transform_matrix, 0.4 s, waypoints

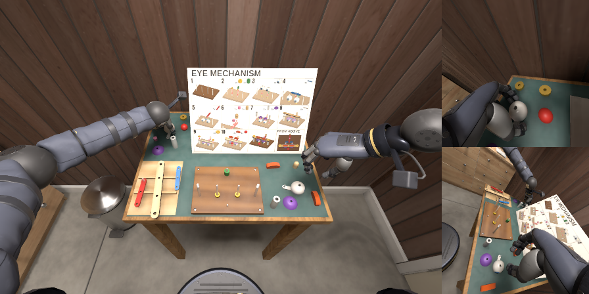R 389 -249 1034, 0 0 -100, 49 87 0, 24, tips 15 27 124, 23 66 126, 7 66 125, -10 40 66, -22 39 60. L 682 214 885, 17 -19 -97, -73 -68 0, 50, tips 15 -14 124, 23 -79 125, 7 -79 125, -10 -40 66, -21 -39 60. Base. Head 0 52. Camera 125 0 1471, 61 0 -79, 0 -100 0
right matrix: -0.870 0.493 0.002 0.389 0.493 0.870 0.001 -0.249 -0.001 0.002 -1.000 1.034; gripper: 0.024; thumb: 0.015 0.027 0.124; index: 0.023 0.066 0.126; middle: 0.007 0.066 0.125; ring: -0.010 0.040 0.066; little: -0.022 0.039 0.060
left matrix: 0.663 -0.729 0.172 0.682 -0.705 -0.685 -0.185 0.214 0.253 0.001 -0.967 0.885; gripper: 0.050; thumb: 0.015 -0.014 0.124; index: 0.023 -0.079 0.125; middle: 0.007 -0.079 0.125; ring: -0.010 -0.040 0.066; little: -0.021 -0.039 0.060
base: 0.000 0.000 0.000
head: 0.001 0.909

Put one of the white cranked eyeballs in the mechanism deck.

right matrix: -0.870 0.493 0.002 0.388 0.493 0.870 0.001 -0.249 -0.001 0.002 -1.000 1.034; thumb: 0.014 0.027 0.124; middle: 0.007 0.067 0.125; little: -0.022 0.039 0.059
left matrix: 0.663 -0.728 0.173 0.682 -0.705 -0.685 -0.185 0.214 0.253 0.001 -0.967 0.886; gripper: 0.035; thumb: 0.015 -0.021 0.124; index: 0.024 -0.074 0.125; middle: 0.007 -0.070 0.125; little: -0.021 -0.039 0.059
head: 0.000 0.907
